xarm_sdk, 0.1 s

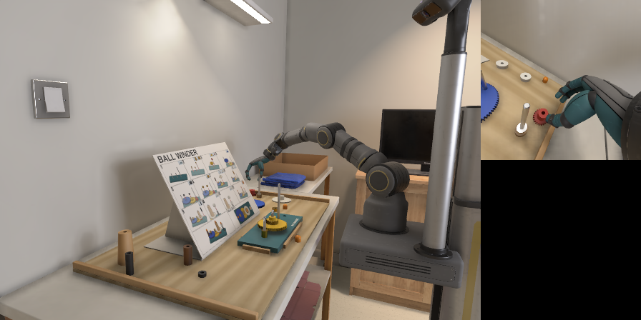R 610 -228 87, 0 36 -93, 100 0 0, 35, tips 13 15 105, 20 63 106, 5 63 105. Base. Camera 87 1096 391, 40 -90 -15, -91 -41 1
arm.set_servo_cartesian([610.3, -228.2, 86.6, 179.9, -21.0, 90.0])
arm.set_gripper_position(372)
arm.move_thumb(13.0, 15.4, 104.7)
arm.move_index(20.0, 63.1, 105.6)
arm.move_middle(5.4, 63.4, 105.3)
base.move(0.0, 0.0, 0.0)

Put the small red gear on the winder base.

arm.set_servo_cartesian([610.3, -227.9, 68.3, 179.7, -20.8, 90.1])
arm.move_thumb(13.0, 15.5, 104.7)
arm.move_index(20.1, 63.1, 105.8)
arm.move_middle(5.4, 63.2, 105.4)
base.move(-0.1, 0.0, 0.0)
